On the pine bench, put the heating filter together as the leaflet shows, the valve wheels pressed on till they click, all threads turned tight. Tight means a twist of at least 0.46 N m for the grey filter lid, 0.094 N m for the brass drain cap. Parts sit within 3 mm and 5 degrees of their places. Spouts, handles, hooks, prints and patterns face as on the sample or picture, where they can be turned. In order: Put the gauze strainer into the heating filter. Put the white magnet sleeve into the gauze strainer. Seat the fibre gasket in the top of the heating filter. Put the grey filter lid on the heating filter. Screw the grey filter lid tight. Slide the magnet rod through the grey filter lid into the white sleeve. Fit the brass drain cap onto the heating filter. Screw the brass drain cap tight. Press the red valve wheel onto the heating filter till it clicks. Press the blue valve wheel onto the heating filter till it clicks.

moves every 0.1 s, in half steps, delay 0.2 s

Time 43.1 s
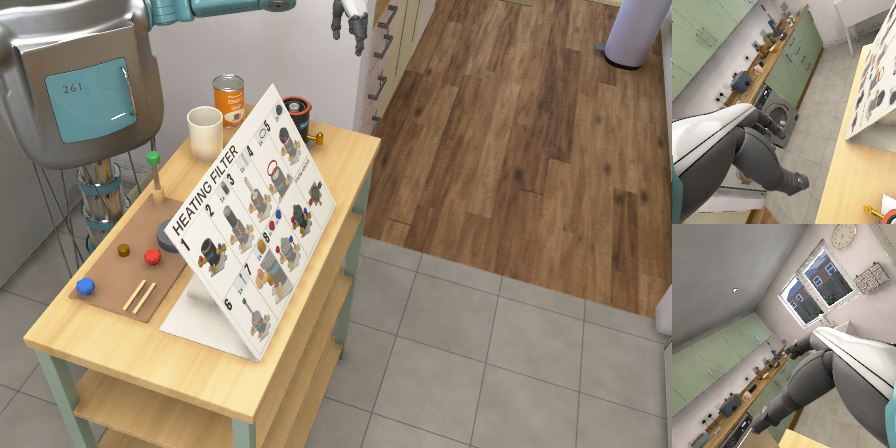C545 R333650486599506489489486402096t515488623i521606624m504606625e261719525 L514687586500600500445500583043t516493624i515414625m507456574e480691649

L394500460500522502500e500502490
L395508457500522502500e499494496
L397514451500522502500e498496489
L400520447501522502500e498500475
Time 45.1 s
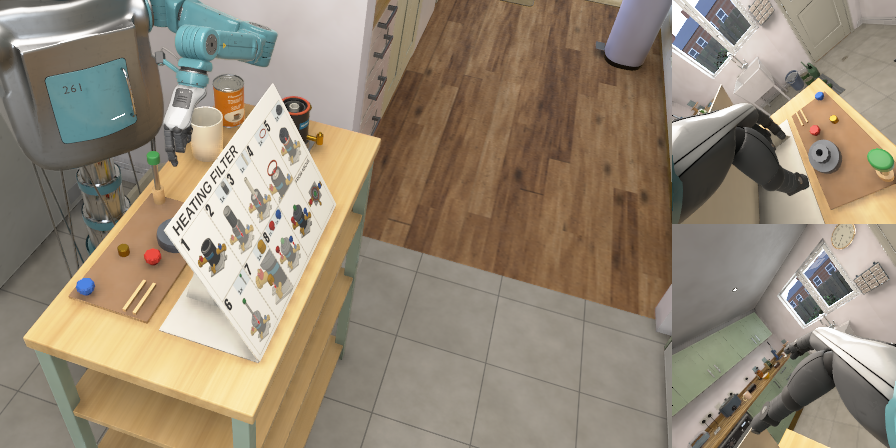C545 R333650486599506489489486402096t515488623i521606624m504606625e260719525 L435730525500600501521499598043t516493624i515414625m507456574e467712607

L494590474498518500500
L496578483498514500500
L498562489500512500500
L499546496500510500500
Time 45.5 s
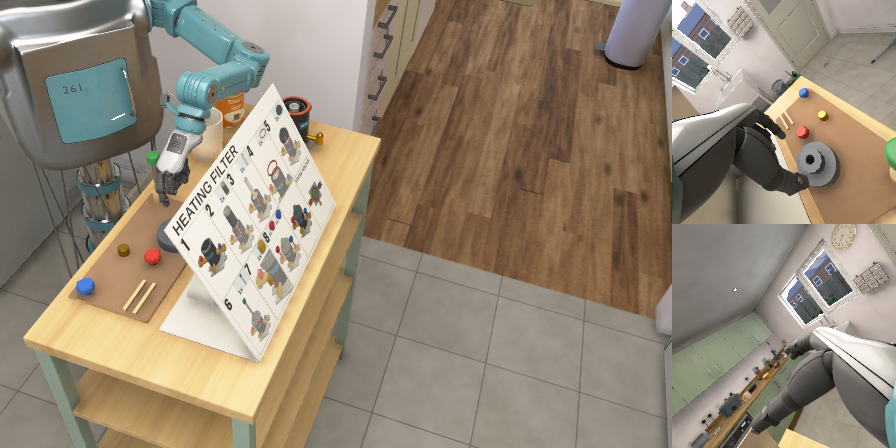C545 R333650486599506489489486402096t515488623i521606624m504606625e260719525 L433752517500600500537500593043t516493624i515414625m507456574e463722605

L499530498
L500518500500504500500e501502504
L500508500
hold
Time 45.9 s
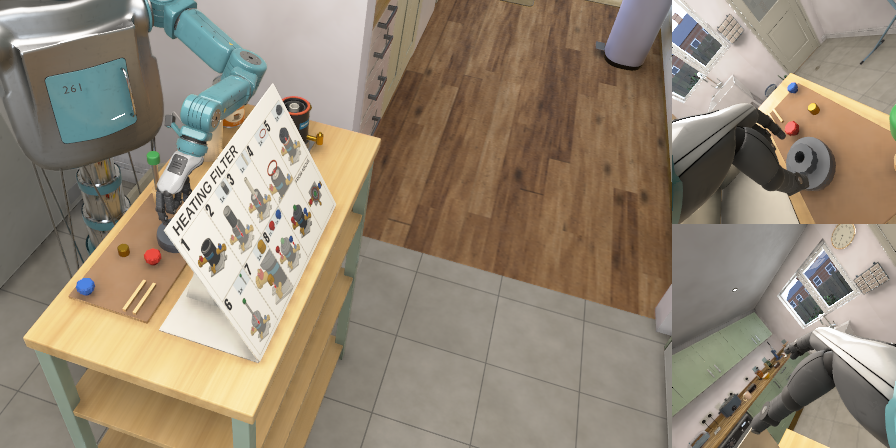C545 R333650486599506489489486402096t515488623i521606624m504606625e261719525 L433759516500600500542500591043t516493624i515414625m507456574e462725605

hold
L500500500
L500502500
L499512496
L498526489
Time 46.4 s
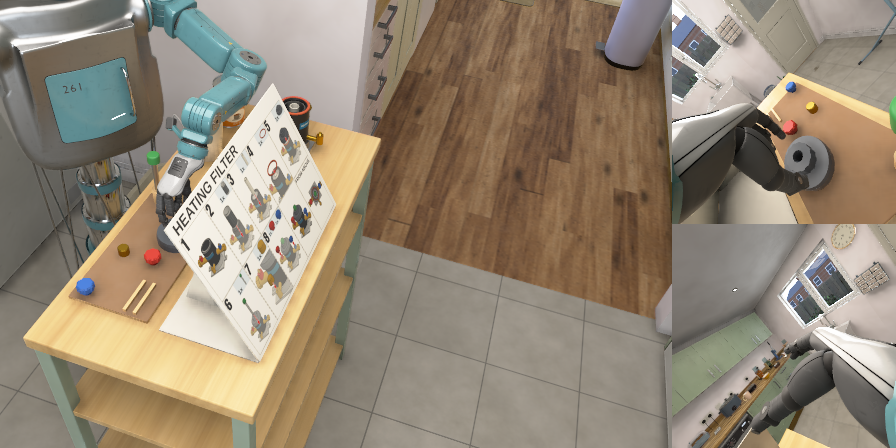C545 R333650486599506489489486402096t515488623i521606624m504606625e261719525 L433760516500600500542500591043t516493624i515414625m507456574e462725605

L498536489498498500500
L498538491
L499530496
L500520498t500498500i500503500
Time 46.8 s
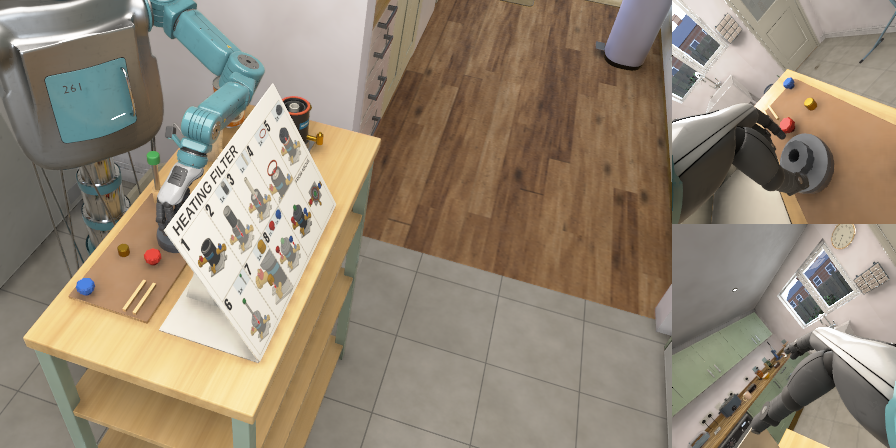C545 R333650486599506489489486402096t515488623i521606624m504606625e261719525 L432766514500600500541500591043t516493624i515414625m507456574e461728604

Lt500496500i500505500
L500504500i500505500
Lt500496500i500505500
Lt500496500i500505500
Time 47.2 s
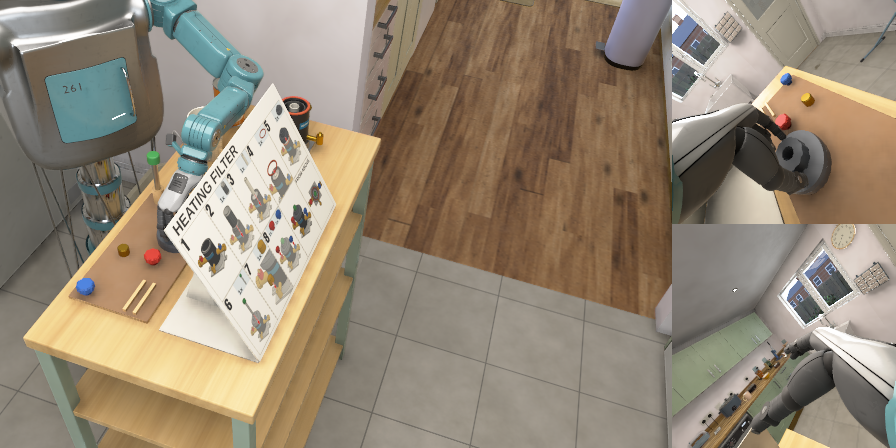C545 R333650486599506489489486402096t515488623i521606624m504606625e261719525 L432769514500600500541500591037t516490624i516419625m507456574e460730604

Li500505500
Lt500496500i500505500
Lt500496500i500505500
Lt500496500i499500500
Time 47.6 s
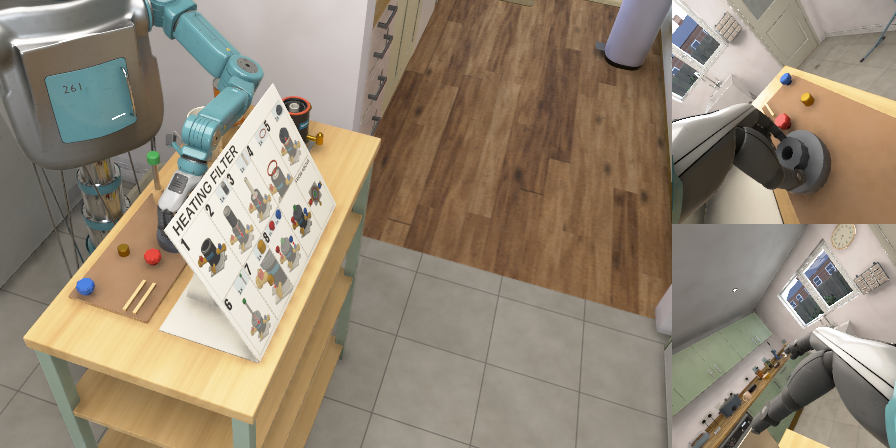C545 R333650486599506489489486402096t515488623i521606624m504606625e261719525 L432769514500600500541500591030t515485625i515424625m507456574e460730604

Lt500493499i500507499
Lt501478496i502522495m500500498
Lt503464489i505536487m500500497
Lt503460487i506539485m500500497
L498498500t504459486i507540484m500500497
L500492500m500500497
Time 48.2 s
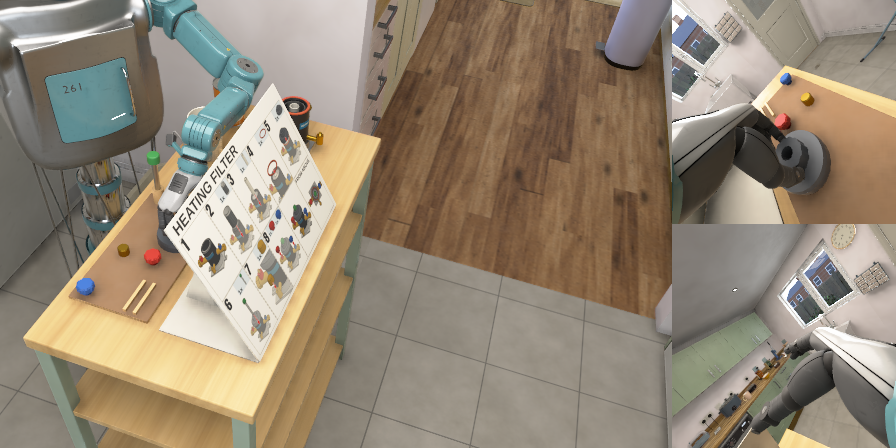C545 R333650486599506489489486402096t515488623i521606624m504606625e261719525 L433769514500600500541500591027t515483624i514426625m507456571e460730604

L500484502500498500500t503459486m500500497
L502470509500490500500m500500497
L504456519500482500500
L508444537500474500500m500500497
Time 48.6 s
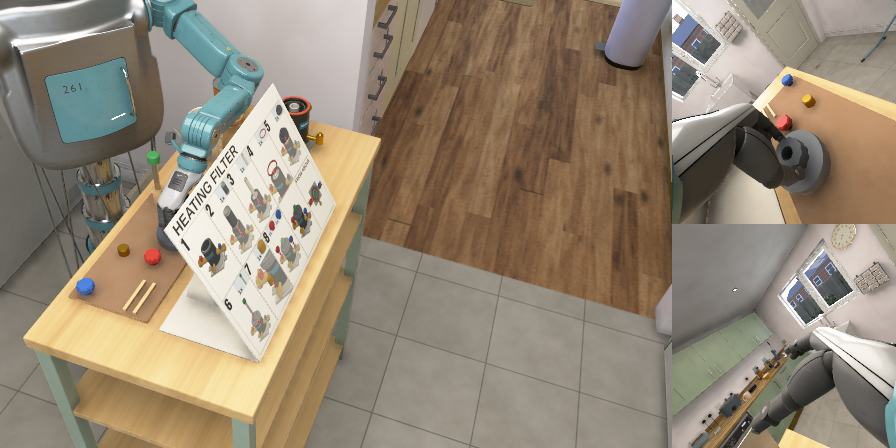C545 R333650486599506489489486402096t515488623i521606624m504606625e261719525 L433765515500600500537500593026t515483624i514426625m507456567e461728605

L513442550500468502500
L518448564500464502500
L520456573502462500500m500499498
L523462575502460500500
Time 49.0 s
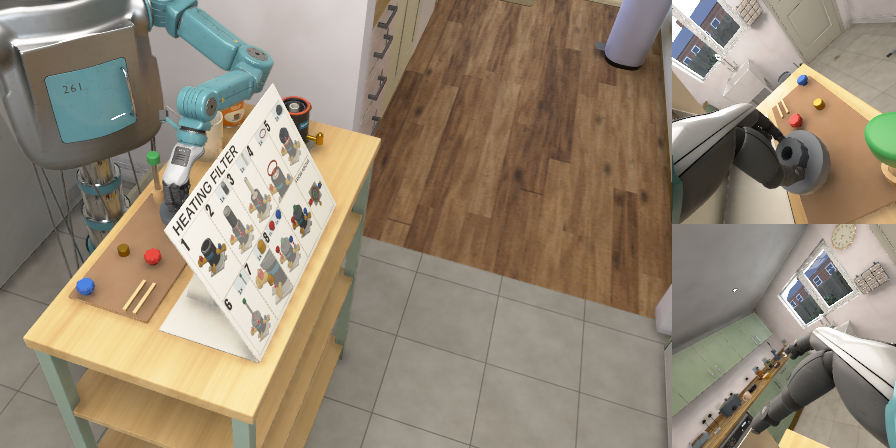C545 R333650486599506489490486402096t515488623i521606624m504606625e261719525 L436753527500600499513501599026t515483624i514426625m507456565e468725613

L527466578502460500500e532480555
L530472579502460500500e530478556
L532474580502462500500
L535476578500462500500
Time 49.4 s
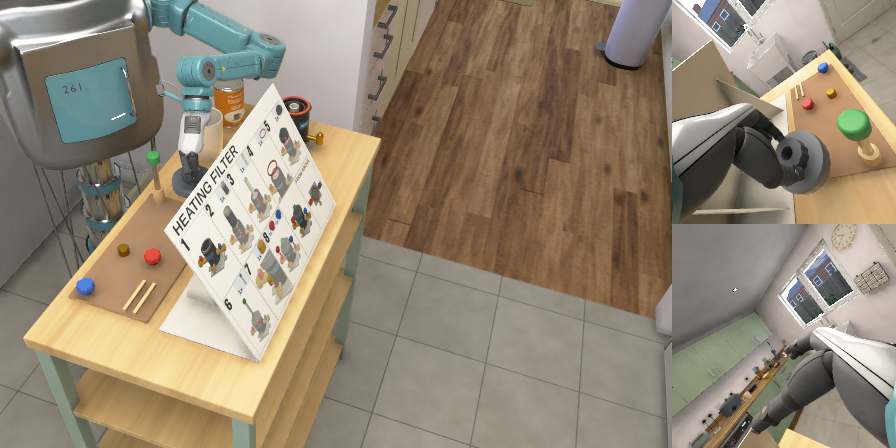C545 R333651486599506489490486402096t515488623i521606624m504606625e261719525 L441747541500600499488501599027t515483624i514426625m507455563e475721625

L537480579502460500500
L539482579502460500500
L541482578502460500500
L544484576502460500500
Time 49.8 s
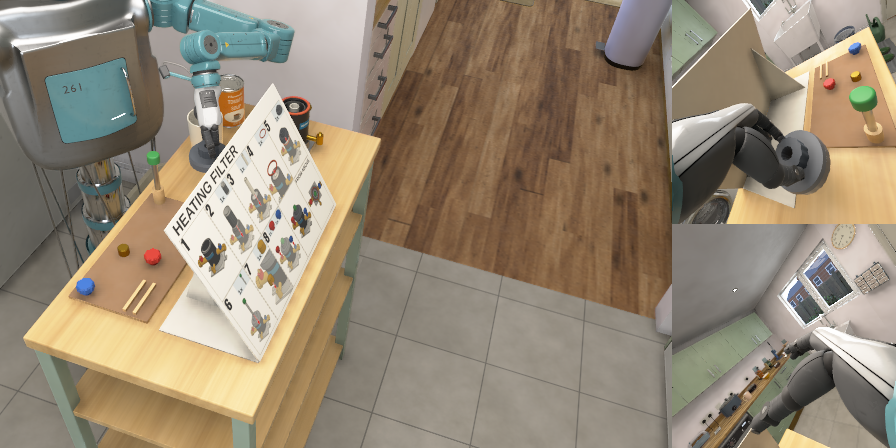C545 R333650486599506489490486402096t515488623i521606624m504606625e261719525 L449742558500600499460501591027t515483624i514426625m507455563e480718638

L546484575502462500500
L548486575502462500500
L550486574502460500500
L551486572502460500500
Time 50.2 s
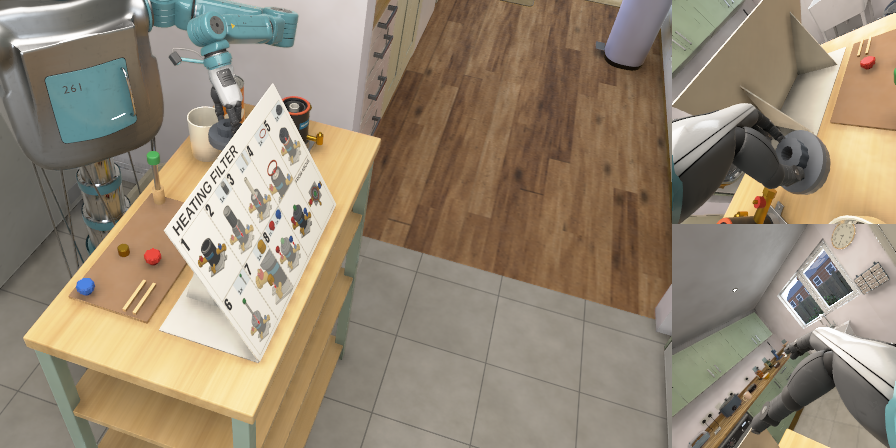C545 R333650486599506489490486402096t515488623i521606624m504606625e261719525 L460739576500600499432501574027t515483624i514426625m507455563e481715651

L554486568502462500500t502459486
L556488567500462500500
L558488565500460500500
L561488564502460500500
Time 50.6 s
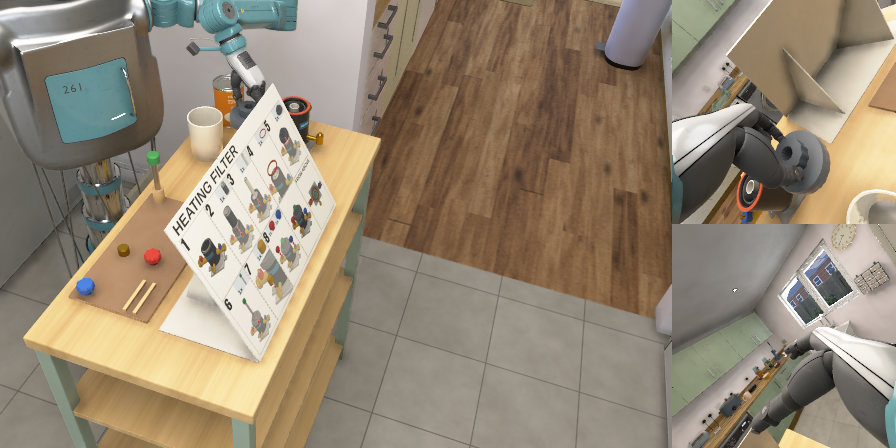C545 R333650486599506489490486402096t515488623i521606624m504606625e261719525 L470736589500600499416500554027t514483624i514426625m507455563e481712665

L564490560502462500500
L567496555500462500500
L565500548500464498500
L555504538500470498500
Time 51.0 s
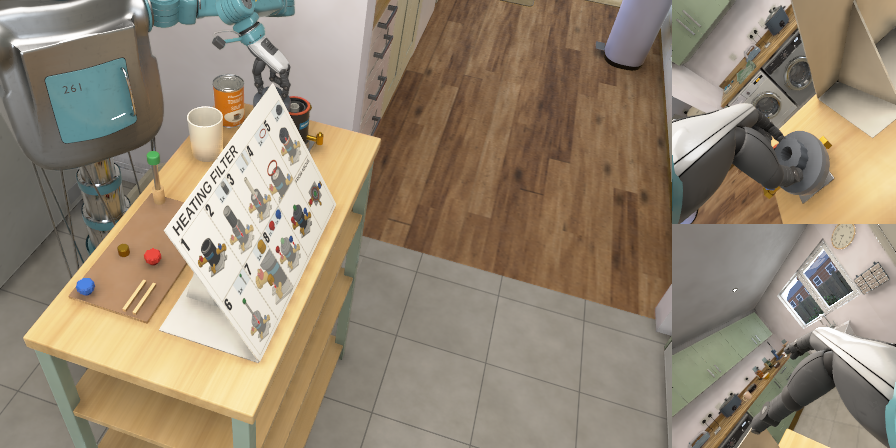C545 R333650486599506489490486402096t515488623i521606624m504606625e261719525 L484734602499600499404500528027t513483624i514426625m507455563e478709677

L545508527500476500500
L529510515500482500500
L515508508502490499500
L505504503
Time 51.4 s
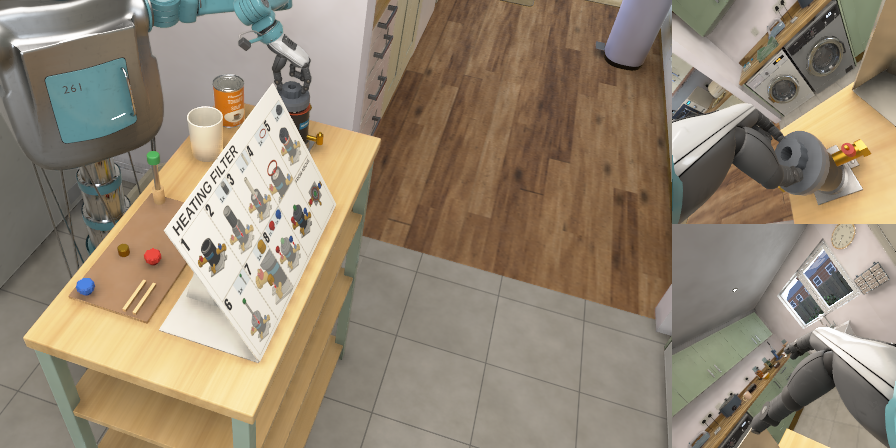C545 R333650486599506489489486402096t515488623i521606624m504606625e261719525 L494736608500600499400500509027t513483624i514426625m507455563e476709681

L502500500
hold
hold
L499504498498500500500
L499508498496500499500
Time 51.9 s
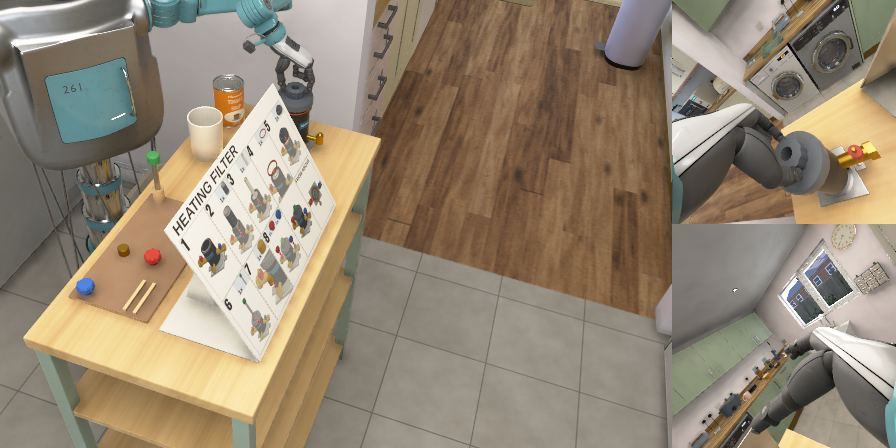C545 R333650486599506489489486402096t515488623i521606624m504606625e261719525 L495736609500600500400500508027t513483624i514426625m507455563e476709681

L499512498
L498514500
L500514500
L500510500498506500500t505459486
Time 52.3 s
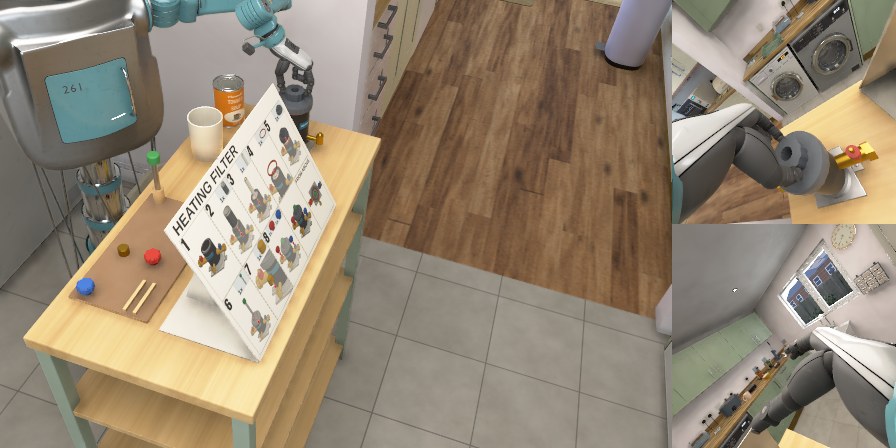C545 R333650486599506489489486402096t515488623i521606624m504606625e261719525 L494739608501600499400501508027t513483624i514426625m507455563e476709682

L498506500500538500500
L498502500500576500500
L498500501500598500500
L498500501500606500500e452470571
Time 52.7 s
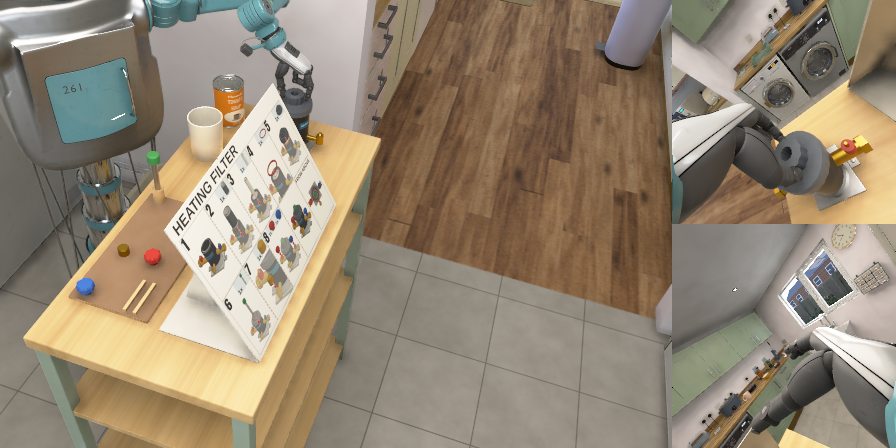C545 R333650486599506489490486402096t515488623i521606624m504606625e261719525 L494741608500600499410500543027t513482624i514426625m507455563e472706690

L498500501498604500500
L498500501498600501500
L497500503500600500500
L497500503500600500500
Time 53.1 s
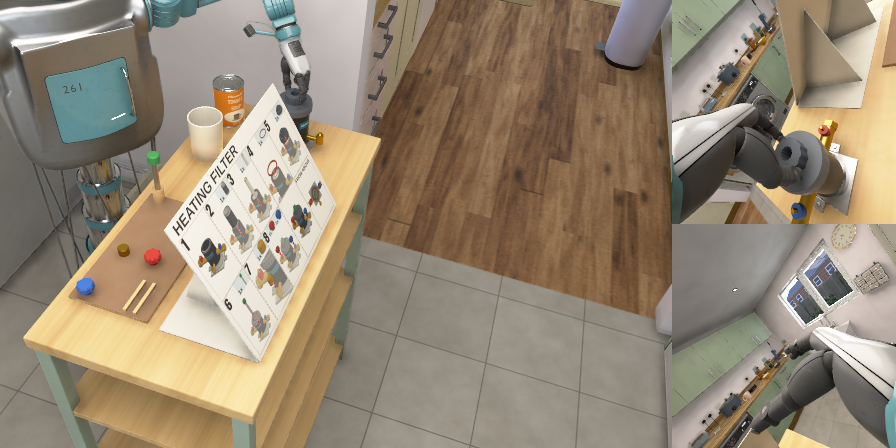C545 R333650486599506489489486402096t515488623i521606624m504606625e261719525 L494741608499600499464500593027t513482624i514426625m507455563e465702700

L499500504500602500500
L499500504500606502500
L499500504500612502500
L499500504500614500500
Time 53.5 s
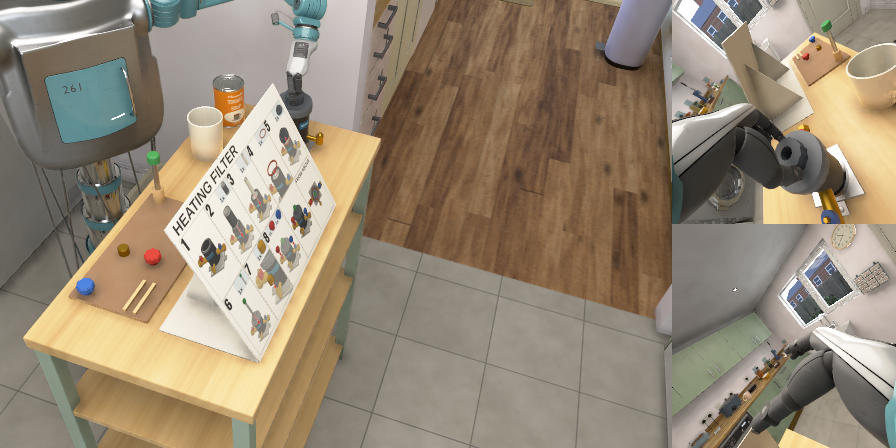C545 R333651486599506489489486402096t515488623i521606624m504606625e261719525 L494741608499600500528501596026t513482624i514426625m507455563e471705692

L501500504500612500500e543522399
L501500504500606500500
L501500504500586500500t506460486
L501500504500546500500
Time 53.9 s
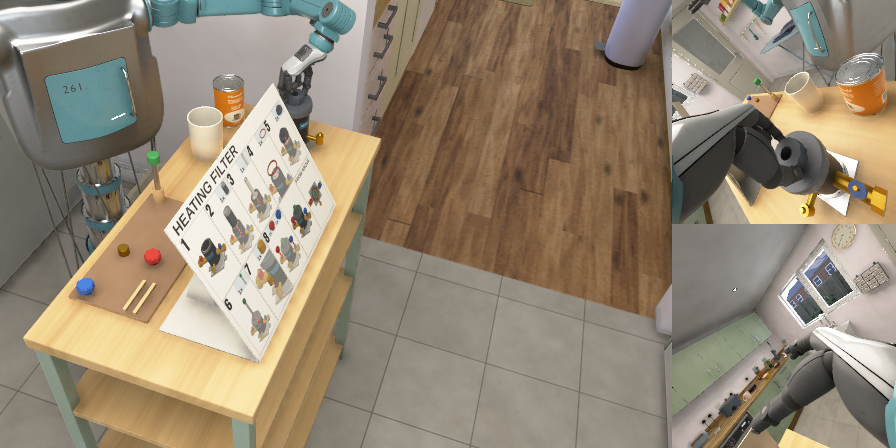C545 R333650486599506489489486402096t515488623i521606624m504606625e261719525 L494741609498600500592501538027t513482624i514426625m507455563e479711672

hold
hold
hold
L498498500500500498500t504475494i505526493
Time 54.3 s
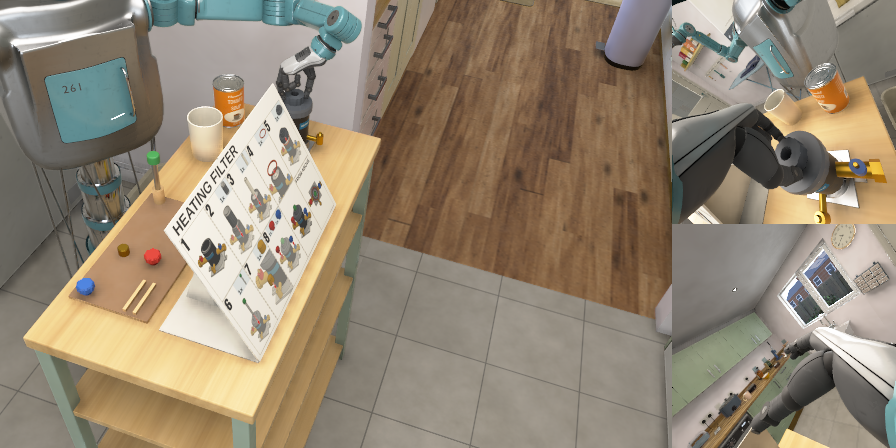C545 R333651486599506489489486402096t515488623i521606624m504606625e261719525 L494741609499600500596501527026t513482624i514426625m507455563e480711666

L497498497499500498500t501496500i501505500
Lt500501500i500499500
L496498499498494500500t499501500i498498500
L498498500500466500500t499501500i499498500
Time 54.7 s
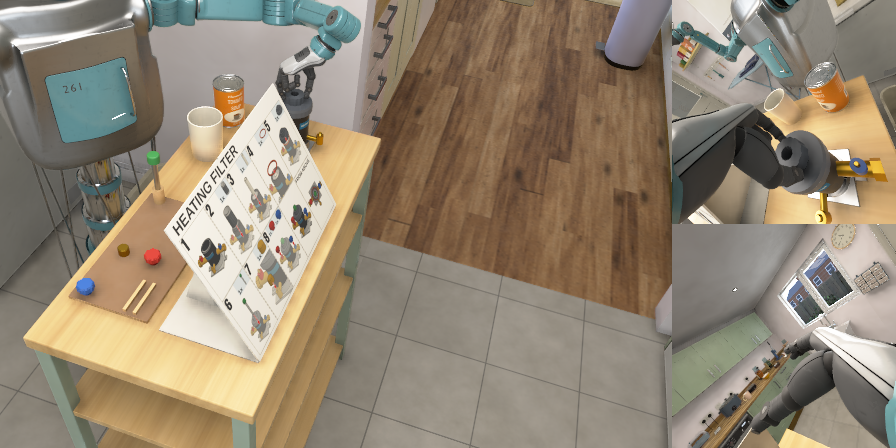C545 R333650486599506489490486402096t515488623i521606624m504606625e261719525 L494741608500600500596500527030t513485624i514424625m507455563e480711666

L500498498500432500500t500501500i500497500
L500498500500406500500t501505499i500493500m500501503
L500498500500394500500t503509500i501491500m500501507
L502498500500388500500t503507500i501494500m500502507
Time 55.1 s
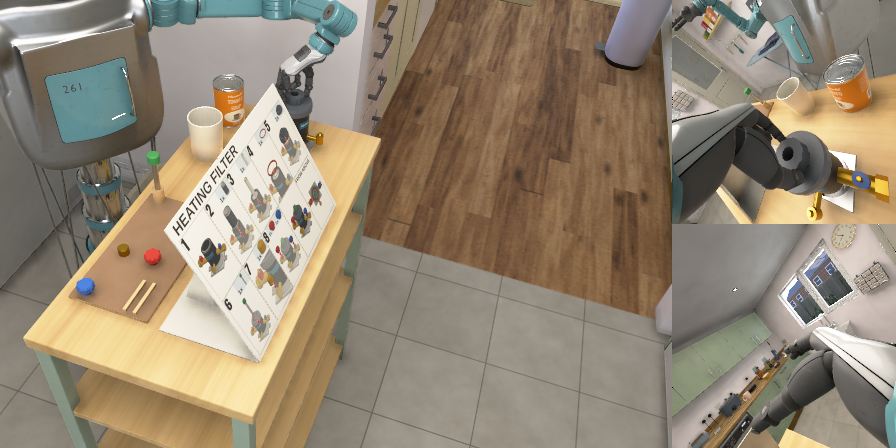C545 R333650486599506489490486402096t515488623i521606624m504606625e261719525 L494740608500600500577500564034t512487624i514421625m507456564e478710677

L502500499498386500500t501502500m500500506
L502500499498390500500m499500505e456474572
L502500500498394500500t500498500
L502500500498398500500
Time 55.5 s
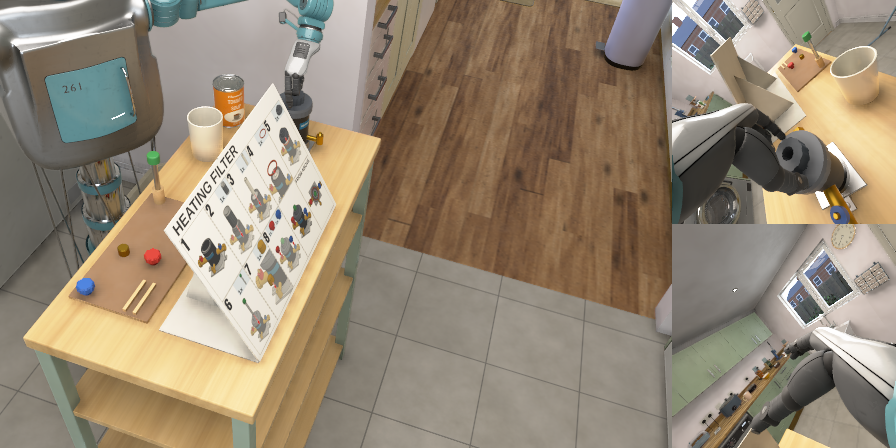C545 R333650486599506489489486402096t515488623i521606624m504606625e261719525 L494740608500600501496499600042t515493624i515415626m506457573e469704695

L500500500498400500500
L500498500498400500500
L502500500498396501500
L504500501498396500500
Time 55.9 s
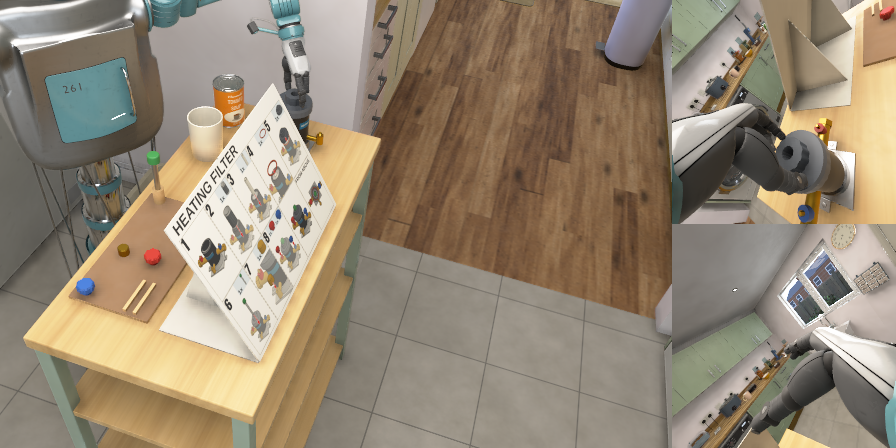C545 R333650486599506489489486402096t515488623i521606624m504606625e261719525 L494740608500600501430500572041t515492624i515415626m506457574e466702698

L504500501500406500500
L502500500500428500500t500495500i500504500
L500502500500462500500
L500504500i500504500
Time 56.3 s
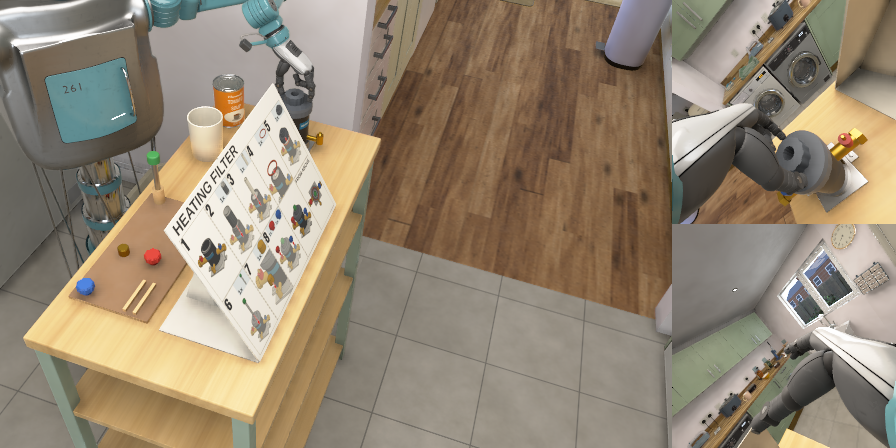C545 R333651486599506489489486402096t515488623i521606624m504606625e261719526 L495740608500600499402500520038t515490624i515417626m506457574e474708686

Lt500496500i500505500
Li500505500
Lt500497500i500505500
Lt500501500i500506500
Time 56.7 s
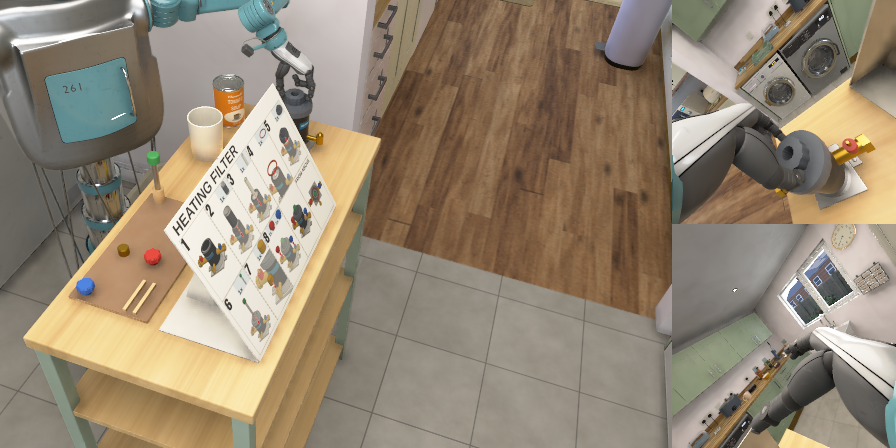C545 R333650486599506489489486402096t515488623i521606624m504606625e261719526 L495741608500600500402500518031t515486624i515422626m506457574e475708685

Lt500502500i500506500
Li500503500
Lt501484498i502515497m500500499
Lt503468493i504529491m501500497
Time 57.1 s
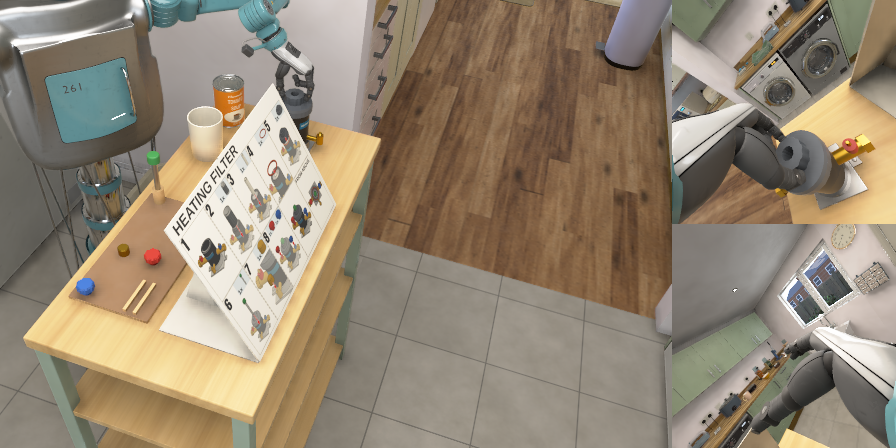C545 R333650486599506489489486402096t515488623i521606624m504606625e261719525 L495741608500600500402500518031t515487624i515426626m506457574e475708685

L498498500500516500500t504458487i506539484
L500498498500548500500m500500497
L499500498500578500500t504458486i507540483m500500497
L498500500500596500500i507540483m500500497e460476563
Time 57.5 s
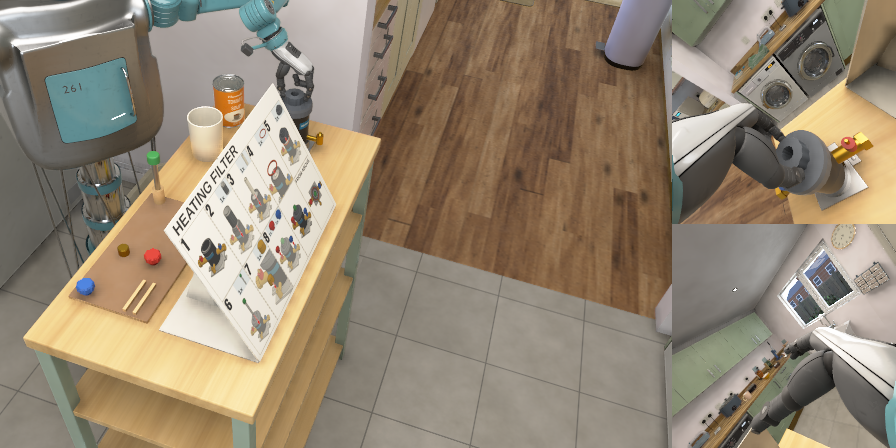C545 R333650486599506489490486402096t515488623i521606624m504606625e261719525 L495741608500600500408500540026t515484624i514428625m506457570e472706689

L498500500500602500500m500500497
L498500500498602500500
L498500500498600501500t503459486m500500497
L498500500500602500500
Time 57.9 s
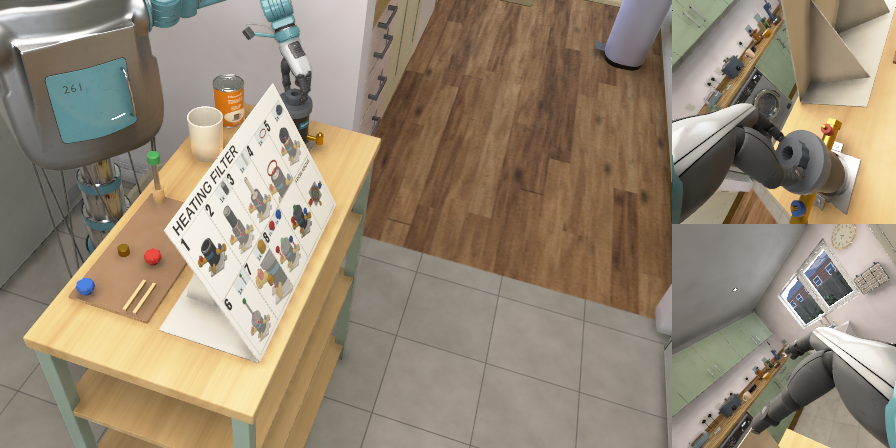C545 R333650486599506489490486402096t515488623i521606624m504606625e261719525 L494741608500600500459500591026t516483624i515427625m506457567e466703699

L496500499500604500500
L496500499500606500500m500499498
L498500501500610500500
L498500501500614500500
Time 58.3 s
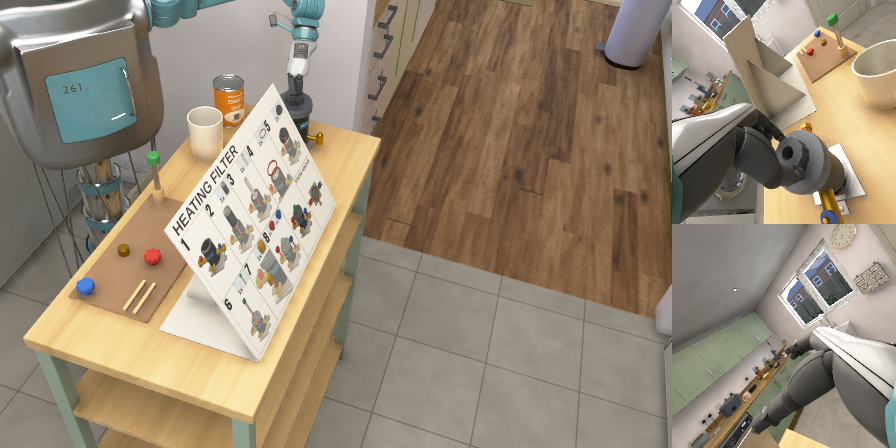C545 R333650486599506489489486402096t515488623i521606624m504606625e260719525 L494741608500600500523500597026t515483624i515427625m506457565e471705692

L498500501500614500500
L497500503500604500500
L497500503500590498500e523508419
L498498501500558498500
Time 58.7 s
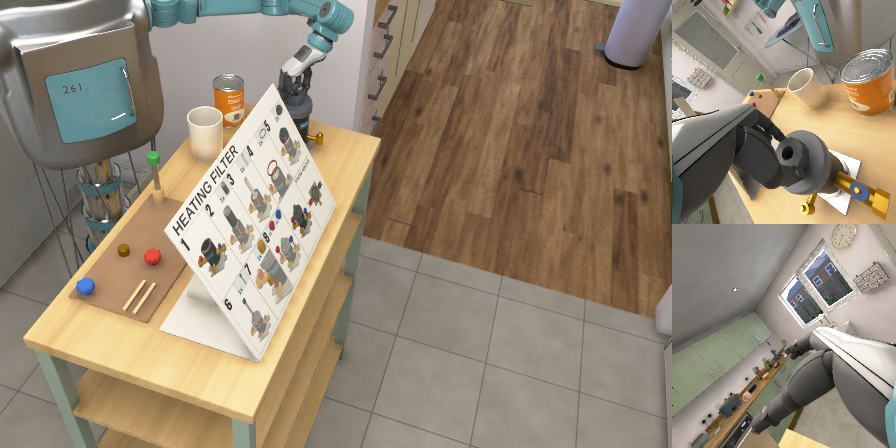C545 R333650486599506489489486402096t515488623i521606624m504606625e260719526 L494741608499600500590501543027t515483624i515427625m506456563e479711673

Lt502464490i505535487m500499499
L500498502500504500500t501484498i502516497
Lt500501500i499500500m500501500
Li499499500m500501501
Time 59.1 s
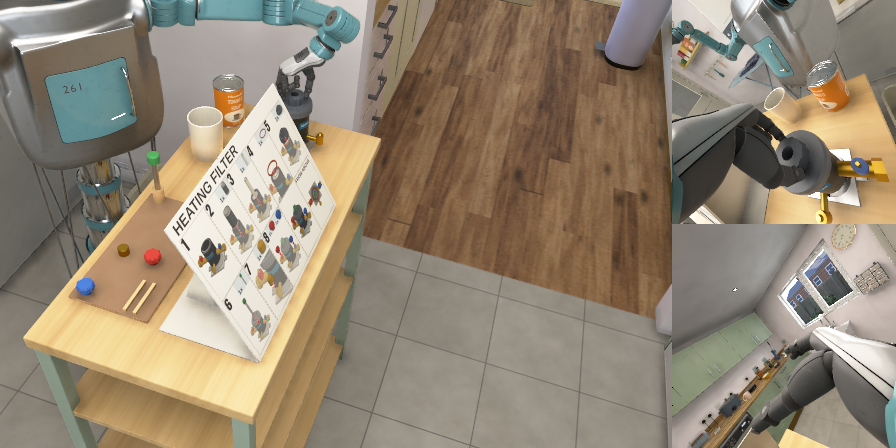C545 R333650486599506489489486402096t515488623i521606624m504606625e261719526 L494741608500600500596500527028t514484624i516427626m506455563e480711666

L500498502500498500500t501501500i500498500
L500498500500472500500t501501500i500498500
L500496498500440500500t501504500i500496500
L500498500500412500500t501508499i500491499m500501505
L502500500500396500500i500492500m500501507
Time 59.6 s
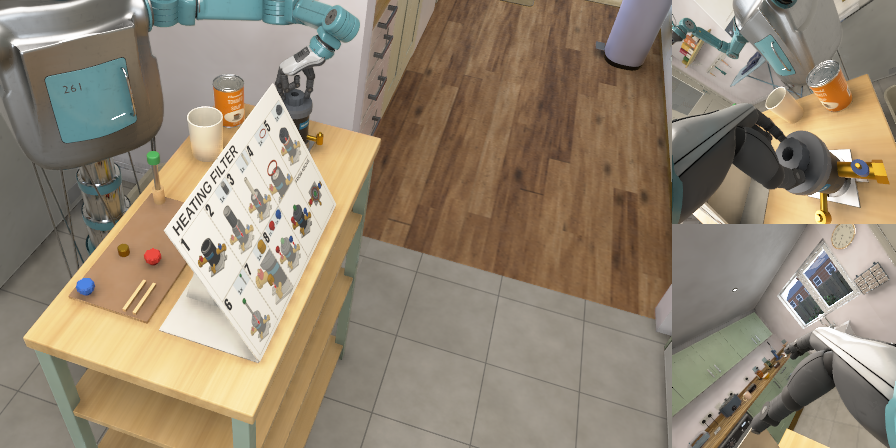C545 R333651486599506489489486402096t515488623i521606624m504606625e261719525 L494741608500600500592500540032t514487625i515424626m506456564e479711672

L502500500500388500500t500503500m500501507
L502500500500386500500i500498500m500499506
L502500500498390500500t500498501
L502500500498394500500
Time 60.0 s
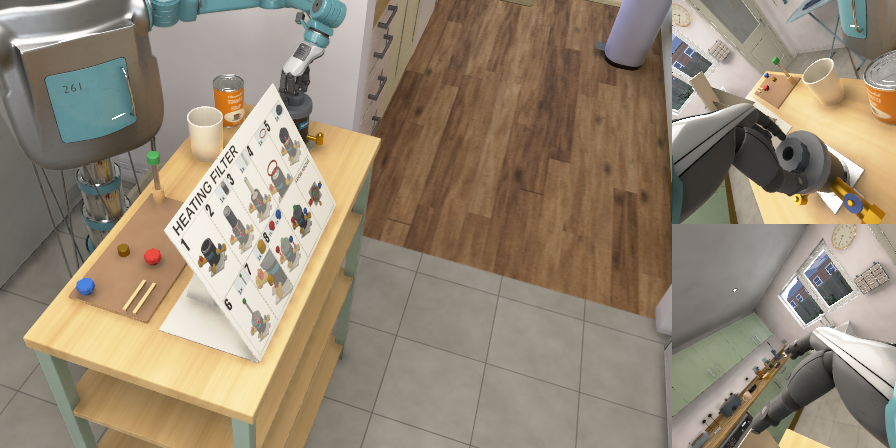C545 R333650486599506489490486402096t515488623i521606624m504606625e261719525 L494741608500600501539499592042t515493624i515415626m506457571e471706691

L502500500498398500500t500499500e473484537
L502498499498400500500m500500501
L502498499498400500500
L502500500498396500500
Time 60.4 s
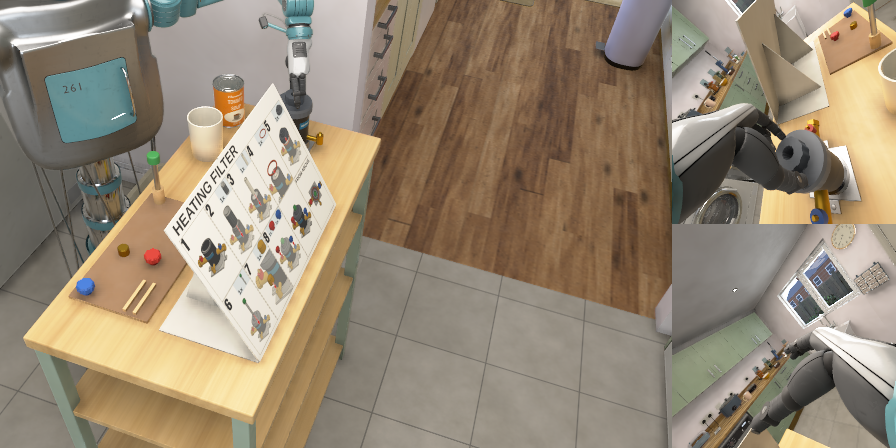C545 R333650486599506489489486402096t515488623i521606624m504606625e261719525 L494741608500600501456499590041t515492625i515415625m506456574e466702699

L502500500498396500500
L502500500498402500500
L502500500500420500500t500497500i500504500
L500502500500456500500t500496500i500505500
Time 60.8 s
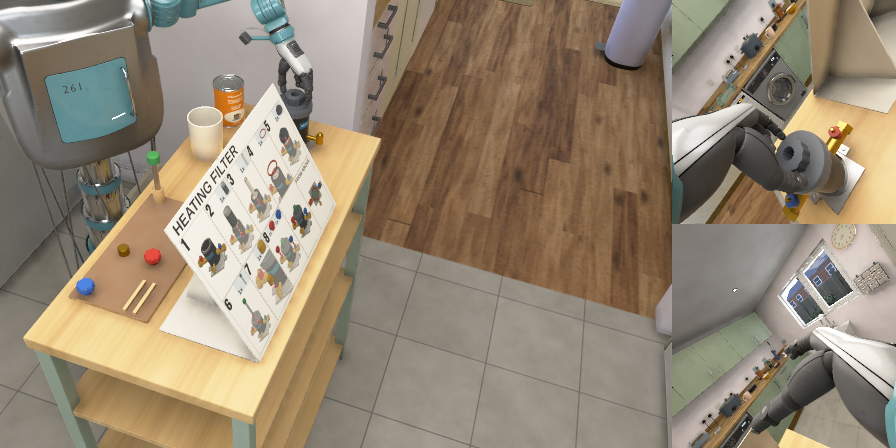C545 R333650486599506489489486402096t515488623i521606624m504606625e261719526 L494741608500600500411500545041t515492624i515415625m506456574e472706690

L500504500t500496500i500505500
L500504502t500496500i500505500
Lt500497500i500505500
Lt500497500i500505500
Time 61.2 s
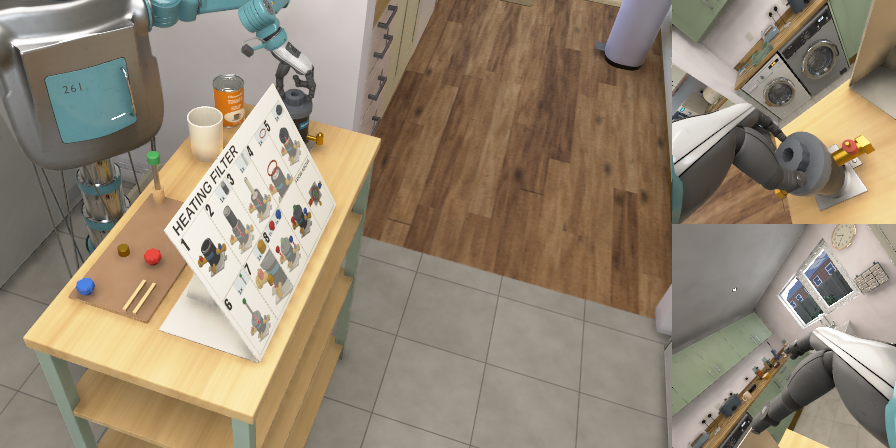C545 R333650486599506489489486402096t515488623i521606624m504606625e261719526 L495741608500600499402500518034t515488624i515421625m506456574e474708685

Lt500496500i500505500
Lt500501500i500505500
Lt500498500i500502500
Lt501481497i502517496m500500498
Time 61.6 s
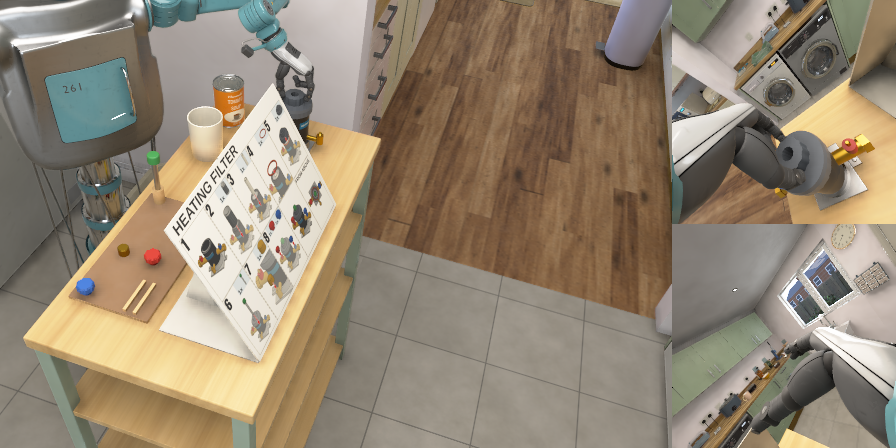C545 R333650486599506489489486402096t515488623i521606624m504606625e261719526 L495741608500600500402500518031t515487625i515426626m506456574e474708685

L500500500502510500500t503465492i504531490m500500497
L500500500502540500500t504458486i506538484m500500497
L500500500500570500500m500500497
L498500500500592500500t504458486i507539484m500500497
L498500500500604502500m500500497e463478553
